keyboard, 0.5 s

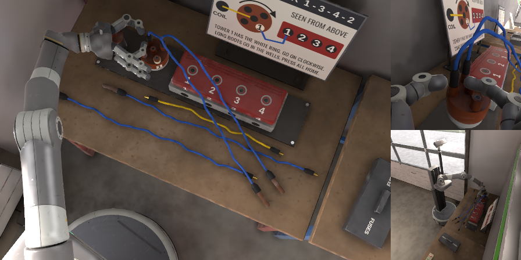R -157 1335 619, 98 15 15, 16 -3 -99, 25, tips 0 -25 158, 30 122 159, 0 23 161, -30 122 159. Base. Camera 1507, 0 97 23, 100 0 0

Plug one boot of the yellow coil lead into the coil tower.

> a19 r11 s23 i5 q5 j16 x1 ring 0 1 -1
